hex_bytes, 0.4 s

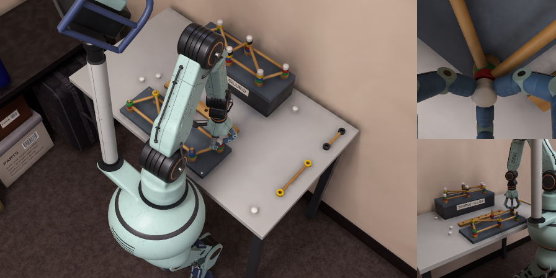R 35 1508 983, 3 100 -5, 46 3 89, 18, tips 0 -19 131, 14 7 132, -15 7 131. Base. Camera 1576, 0 83 55, 100 1 0

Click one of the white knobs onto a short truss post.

7FE8027EA800800800DC380073D86292C8988FA6F38A48C3800800800
